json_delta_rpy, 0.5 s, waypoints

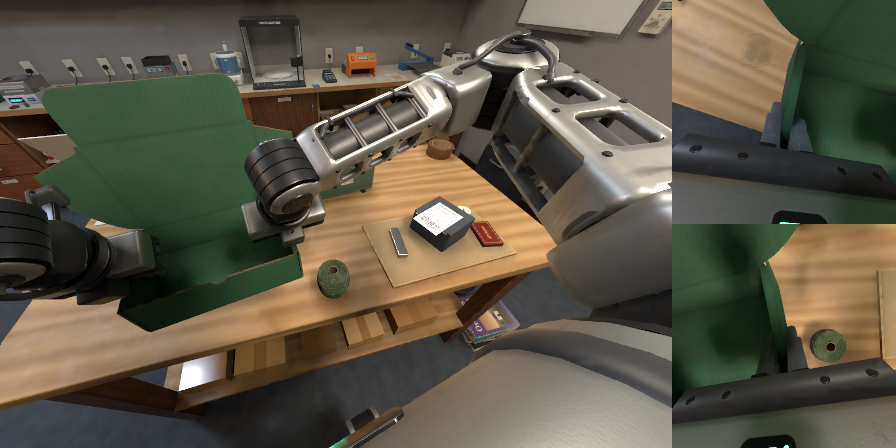R 413 -64 193, 47 0 -88, -2 -100 -1, 9. L 420 166 193, 47 -1 -88, -2 -100 0, 9. Base. Head -24 46. Camera 114 -33 511, 64 -29 -72, -41 -91 0

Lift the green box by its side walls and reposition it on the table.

{"right": {"rotation": {"roll": -0.1, "pitch": 0.0, "yaw": -0.1}, "grip": 0.05}, "left": {"position": {"x": -0.5, "y": -0.4, "z": 0.9}, "rotation": {"roll": 0.0, "pitch": 0.0, "yaw": -0.2}, "grip": 0.05}, "base": {"forward": 0.0, "left": 0.0, "turn_left": 12.5}, "head": {"pan": 0.1, "tilt": 0.0}}
